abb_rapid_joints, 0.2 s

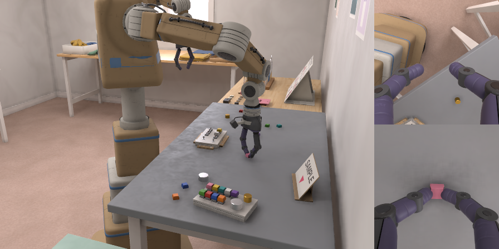R joints 82 46 -114 91 -60 -6 33, 371 -360 864, 0 0 -100, -20 98 0, 9, tips 0 -13 145, 0 13 146. L joints 123 50 -121 129 -74 13 5, 306 320 1062, 0 1 -100, 94 33 0, 32, tips 0 24 147, 0 -24 147. Torso joints 599. Base. Camera -132 -1377 1378, 24 91 -34, 97 -26 -1
T_ROB_R: MoveAbsJ [82.3,46.0,-114.1,90.6,-60.1,-6.0,32.8], vmax, fine, tool0;
T_ROB_R: g_MoveTo 9.3;
T_ROB_R: Set_thumb [0.0,-13.0,145.2];
T_ROB_R: Set_index [0.0,12.9,145.8];
T_ROB_L: MoveAbsJ [123.3,50.1,-120.6,129.2,-74.1,13.1,4.6], vmax, fine, tool0;
T_ROB_L: g_MoveTo 31.6;
T_ROB_L: Set_thumb [0.0,24.2,146.5];
T_ROB_L: Set_index [0.0,-24.0,147.0];
Set_torso [599.0];
Set_base [0.0,0.0,0.0];

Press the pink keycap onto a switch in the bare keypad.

T_ROB_R: MoveAbsJ [86.4,45.7,-112.4,96.7,-65.3,-5.7,35.4], vmax, fine, tool0;
T_ROB_R: g_MoveTo 0.0;
T_ROB_R: Set_thumb [0.0,14.4,129.0];
T_ROB_R: Set_index [0.0,-25.9,119.5];
T_ROB_L: g_MoveTo 31.9;
